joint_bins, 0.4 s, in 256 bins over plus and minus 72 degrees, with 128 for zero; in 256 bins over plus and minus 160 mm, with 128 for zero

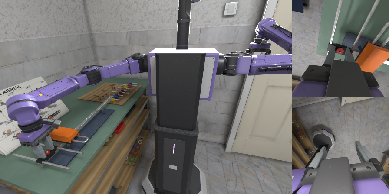R joints 79 104 128 122 -15 -145 80, 322 -442 1066, 0 0 -100, 0 -100 0, 94. L joints 98 128 -101 51 132 -109 -46, -465 490 881, 0 0 -100, 99 15 0, 33. Torso joints 702. Base. Camera -732 -41 1315, 85 28 -45, 28 -96 -5

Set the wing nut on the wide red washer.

128 128 128 128 128 128 128 255 123 126 130 130 129 123 130 90 128 128 128 128
